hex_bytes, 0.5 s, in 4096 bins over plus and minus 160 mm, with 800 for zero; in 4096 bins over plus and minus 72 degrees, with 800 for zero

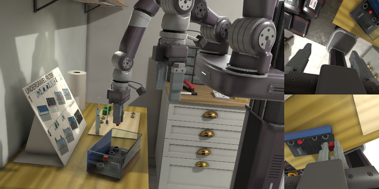R -55 390 987, 0 100 1, 30 -1 96, 14. L 83 186 710, 1 100 0, -27 0 96, 94. Base. Camera 519, 3 28 96, 100 -9 0

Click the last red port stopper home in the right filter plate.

7874EFAB38097FB800FF18017FC801800800800000800800800
